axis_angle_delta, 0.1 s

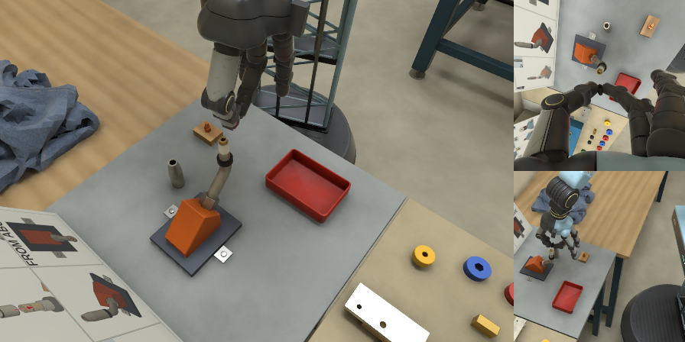R 676 71 226, 17 -7 -98, -98 12 -18, 4, tips 0 -14 175, 30 96 176, 0 14 177, -30 94 177. Camera 1002 202 564, -57 -18 -80, -31 95 1

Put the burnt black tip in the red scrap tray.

position: -1.1 1.6 -1.3; rotation: -0.33 -0.26 0.91 21.3; gripper: 0.0; thumb: 0.0 3.4 -2.0; index: 0.0 -0.1 0.1; middle: 0.0 -5.0 -3.6; ring: 0.0 0.0 0.0
